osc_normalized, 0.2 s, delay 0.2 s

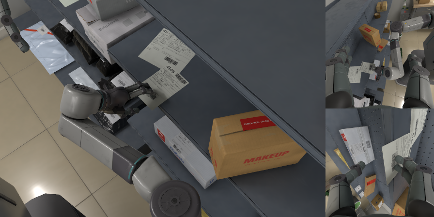R 501 182 1176, 73 -10 -68, 67 -9 73, 67, tips 0 -43 146, 12 42 147, -12 42 147. L 360 221 1598, 29 -79 -55, -96 -21 -21, 126, tips 0 75 145, 12 -74 147, -12 -74 147. Camera 258 -295 2040, 28 42 -87, 78 -63 -5

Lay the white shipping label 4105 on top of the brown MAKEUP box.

[0.002, -0.004, 0.015, -0.004, -0.108, 0.010, -0.03, 0.000, -0.013, 0.000, 0.000, 0.013, 0.000, 0.000, 0.013, 0.000, 0.000, 0.000, 0.000, 0.000, 0.000, 0.000, -1.00, 0.000, 0.000, 0.000, 0.000, 0.000, 0.000, 0.000, 0.000, 0.000]
